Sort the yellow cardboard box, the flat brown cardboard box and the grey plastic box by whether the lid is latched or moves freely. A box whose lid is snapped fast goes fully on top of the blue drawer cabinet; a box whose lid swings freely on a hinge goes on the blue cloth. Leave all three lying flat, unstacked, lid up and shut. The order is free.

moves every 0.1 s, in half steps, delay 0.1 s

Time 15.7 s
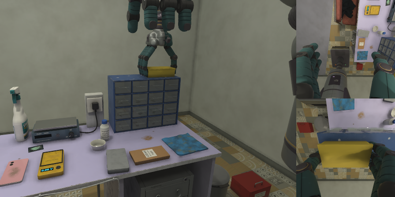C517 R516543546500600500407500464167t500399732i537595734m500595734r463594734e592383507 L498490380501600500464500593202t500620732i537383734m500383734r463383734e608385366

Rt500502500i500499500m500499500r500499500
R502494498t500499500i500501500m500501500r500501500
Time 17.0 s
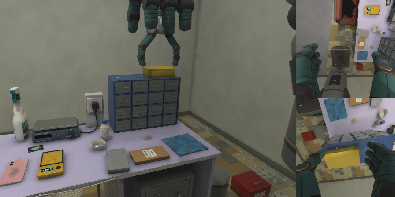C517 R515528528499600500402499482160t500405732i537594734m500594734r463594734e600373500 L498490380501600500464501593202t500620732i537383734m500383734r463383734e608385366

R498522386499534496500t500502500i500488500m500488500r500488500
R500530389498536498500t500505500i500488500m500488500r500488500
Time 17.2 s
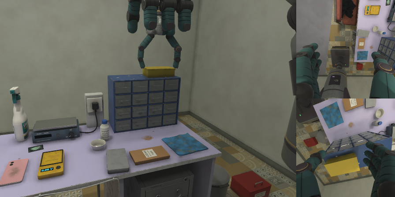C517 R514530516499600501400499495151t500407732i537586734m500586734r463586734e600372496 L498490380501600500464501593202t500620732i537383734m500383734r463383734e608385366

R497538392498536500500t500508500i500487500m500488500r500488500
R496546396498536500500t500510500i500487500m500488500r500488500
